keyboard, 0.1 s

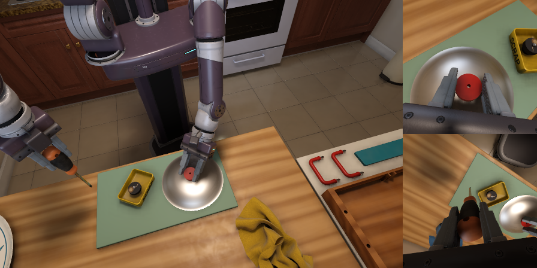R -358 414 247, 0 100 0, 55 0 83, 32. L -72 617 296, -35 73 -59, -86 0 51, 40. Base. Camera 693, -4 81 59, 100 5 0

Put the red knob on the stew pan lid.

R> x32 L> d1 f2 w2 k3 j1 x40
